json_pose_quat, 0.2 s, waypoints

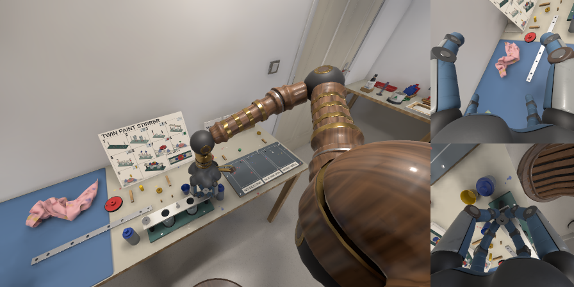R 473 -193 120, -2 1 -100, -26 97 1, 22, tips 0 -21 178, 21 0 178, 0 21 178, -21 0 178. L 556 537 310, 66 -53 -54, -56 -82 12, 195, tips 0 110 179, 110 0 179, 0 -110 179, -110 0 179. Base. Camera 107 -38 771, 64 -35 -68, -48 -88 0
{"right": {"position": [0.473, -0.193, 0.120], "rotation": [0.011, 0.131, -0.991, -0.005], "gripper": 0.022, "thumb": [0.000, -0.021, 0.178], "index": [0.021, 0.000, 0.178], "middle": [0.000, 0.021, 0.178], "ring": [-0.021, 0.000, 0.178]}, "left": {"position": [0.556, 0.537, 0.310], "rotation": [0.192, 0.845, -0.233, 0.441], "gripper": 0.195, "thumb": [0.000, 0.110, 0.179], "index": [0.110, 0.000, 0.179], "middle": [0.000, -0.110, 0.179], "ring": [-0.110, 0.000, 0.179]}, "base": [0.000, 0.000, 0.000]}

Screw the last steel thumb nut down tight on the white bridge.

{"right": {"position": [0.472, -0.193, 0.118], "rotation": [0.014, 0.131, -0.991, -0.001], "gripper": 0.007, "thumb": [0.000, -0.011, 0.172], "index": [0.005, -0.001, 0.170], "middle": [0.001, 0.005, 0.169], "ring": [-0.007, 0.000, 0.171]}, "left": {"rotation": [0.193, 0.845, -0.233, 0.441]}}
